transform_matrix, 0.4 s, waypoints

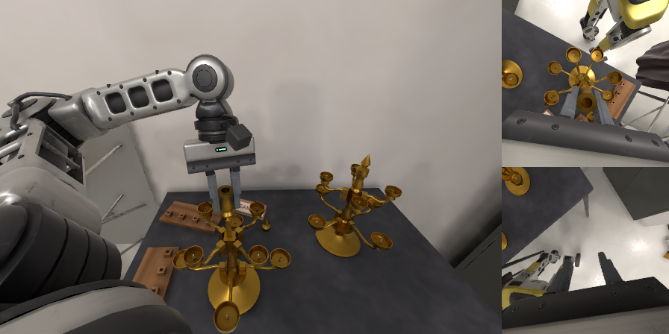R 334 -299 369, 19 7 -98, 34 -94 0, 47. L 273 271 308, -14 -22 -97, -84 54 0, 26. Base. Head 42 33. Camera 106 60 558, 62 56 -54, 67 -74 0
right matrix: 0.921 0.344 0.185 0.334 0.337 -0.939 0.070 -0.299 0.198 -0.002 -0.980 0.369; gripper: 0.047
left matrix: -0.517 -0.845 -0.136 0.273 -0.817 0.535 -0.216 0.271 0.255 -0.001 -0.967 0.308; gripper: 0.026
base: 0.000 0.000 0.000
head: 0.733 0.573

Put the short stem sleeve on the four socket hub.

left matrix: -0.518 -0.845 -0.134 0.273 -0.817 0.535 -0.214 0.271 0.253 -0.001 -0.968 0.298; gripper: 0.000
